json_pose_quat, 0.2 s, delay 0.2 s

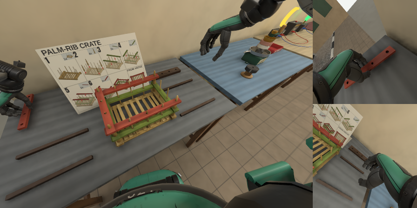R 491 -330 265, 0 0 -100, 94 34 0, 40, tips 15 19 124, 21 74 125, 4 75 126, -13 75 122, -27 76 110. L 573 521 32, -1 0 -100, 17 -99 0, 20, tips 17 -31 124, 21 -67 125, 4 -66 125, -12 -64 121, -28 -64 109. Base. Head -14 44. Camera 136 -19 464, 60 -17 -78, -23 -97 3
{"right": {"position": [0.491, -0.330, 0.265], "rotation": [0.002, -0.573, -0.819, 0.000], "gripper": 0.040, "thumb": [0.015, 0.019, 0.124], "index": [0.021, 0.074, 0.125], "middle": [0.004, 0.075, 0.126], "ring": [-0.013, 0.075, 0.122], "little": [-0.027, 0.076, 0.110]}, "left": {"position": [0.573, 0.521, 0.032], "rotation": [0.000, -0.996, -0.086, 0.003], "gripper": 0.020, "thumb": [0.017, -0.031, 0.124], "index": [0.021, -0.067, 0.125], "middle": [0.004, -0.066, 0.125], "ring": [-0.012, -0.064, 0.121], "little": [-0.028, -0.064, 0.109]}, "base": [0.000, 0.000, 0.000], "head": [-0.237, 0.772]}

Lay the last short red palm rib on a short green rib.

{"right": {"position": [0.490, -0.330, 0.266], "rotation": [0.001, -0.573, -0.819, -0.001], "index": [0.021, 0.073, 0.125], "little": [-0.027, 0.077, 0.110]}, "left": {"position": [0.573, 0.521, 0.128], "rotation": [0.001, -1.000, 0.026, 0.003], "gripper": 0.005, "thumb": [0.018, -0.055, 0.114], "index": [0.020, -0.050, 0.120], "middle": [0.004, -0.059, 0.122], "ring": [-0.012, -0.061, 0.120]}}
